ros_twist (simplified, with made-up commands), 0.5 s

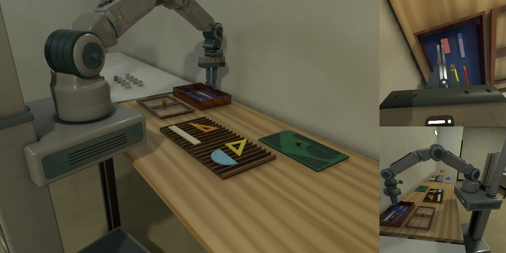R 715 89 83, -1 -1 -100, -91 42 0, 16. Base. Camera -284 -718 437, 67 63 -41, 69 -73 0

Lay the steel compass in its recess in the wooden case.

twist: {linear: {x: 0.044, y: 0.102, z: -0.083}, angular: {x: 0.00, y: 0.00, z: 0.30}}
gripper: {position: 0.011}
cmd_vel: {linear: {x: 0.000, y: 0.000}, angular: {z: 0.000}}
